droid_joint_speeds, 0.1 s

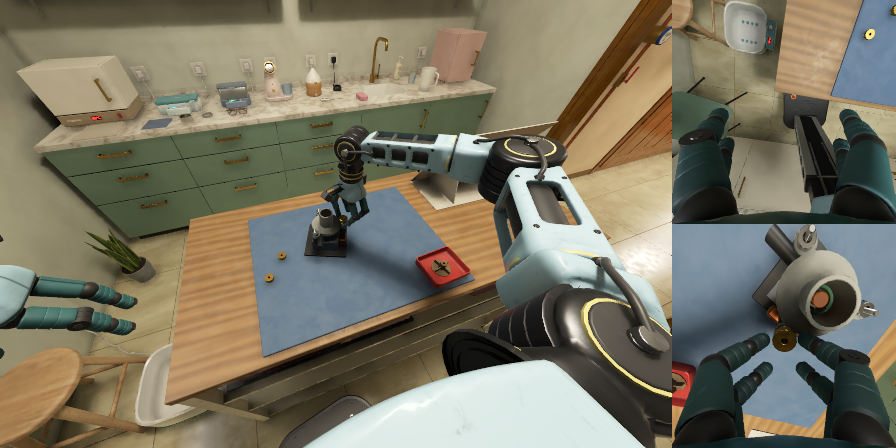R joints 95 54 -102 88 -87 82 -158, 525 -297 118, 0 0 -100, 98 20 0, 28, tips 19 -22 131, 19 22 131, -19 21 131, -19 -21 131. L joints 131 63 -104 126 -62 98 -27, 352 213 296, 0 0 -100, 0 -100 0, 112, tips 19 66 131, 19 -66 131, -19 -66 131, -19 66 131. Torso joints 742. Base. Head -28 47. Camera 124 -38 583, 60 -33 -73, -47 -88 0

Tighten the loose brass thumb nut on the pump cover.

[0.00, 0.00, 0.01, 0.00, 0.00, 0.00, 0.00, 0.75, 0.000, 0.000, 0.000, 0.000, 0.000, 0.000, 0.000, 0.000, 0.000, 0.000, -0.011, -0.002, 0.00, 0.00, 0.00, 0.00, 0.00, 0.00, 0.00, 0.00, 0.000, 0.000, 0.000, 0.000, 0.000, 0.000, 0.000, 0.000, 0.000, 0.000, 0.000, 0.000, 0.000, 0.000, 0.000, 0.00, 0.00, 0.00]
